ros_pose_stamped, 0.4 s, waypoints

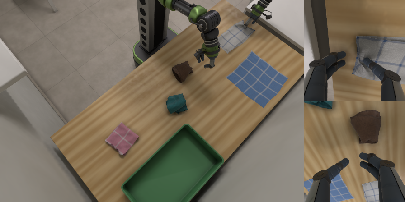R 489 -276 908, 0 0 -100, -96 28 0, 25, tips 0 -21 145, 12 20 147, -12 20 146. L 503 217 803, 1 8 -100, -7 -99 -8, 42, tips 0 31 145, 12 -29 147, -12 -29 146. Base. Camera 640 -835 1750, -22 24 -94, 72 69 1
right_pose: {position: {x: 0.4885, y: -0.2764, z: 0.9078}, orientation: {x: -0.599, y: 0.801, z: 0.001, w: 0.001}}
right_gripper: {position: 0.0246}
right_thumb: {thumb_x: 0.0000, thumb_y: -0.0215, thumb_z: 0.1453}
right_index: {index_x: 0.0115, index_y: 0.0203, index_z: 0.1466}
right_middle: {middle_x: -0.0115, middle_y: 0.0201, middle_z: 0.1464}
left_pose: {position: {x: 0.5027, y: 0.2172, z: 0.8033}, orientation: {x: -0.998, y: 0.037, z: -0.002, w: 0.042}}
left_gripper: {position: 0.0421}
left_thumb: {thumb_x: 0.0000, thumb_y: 0.0306, thumb_z: 0.1453}
left_index: {index_x: 0.0115, index_y: -0.0286, index_z: 0.1466}
left_middle: {middle_x: -0.0115, middle_y: -0.0287, middle_z: 0.1464}
base: {forward: 0.0000, left: 0.0000, turn_left: 0.000}

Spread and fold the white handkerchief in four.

right_pose: {position: {x: 0.4886, y: -0.2766, z: 0.9078}, orientation: {x: -0.599, y: 0.800, z: 0.001, w: 0.001}}
right_gripper: {position: 0.0248}
right_thumb: {thumb_x: 0.0000, thumb_y: -0.0214, thumb_z: 0.1453}
right_index: {index_x: 0.0115, index_y: 0.0209, index_z: 0.1466}
right_middle: {middle_x: -0.0115, middle_y: 0.0205, middle_z: 0.1464}
left_pose: {position: {x: 0.5047, y: 0.2413, z: 0.8040}, orientation: {x: -0.998, y: 0.038, z: -0.002, w: 0.042}}
left_gripper: {position: 0.0424}
left_thumb: {thumb_x: 0.0000, thumb_y: 0.0309, thumb_z: 0.1457}
left_index: {index_x: 0.0115, index_y: -0.0291, index_z: 0.1467}
left_middle: {middle_x: -0.0115, middle_y: -0.0295, middle_z: 0.1462}
base: {forward: 0.0000, left: 0.0001, turn_left: 0.000}
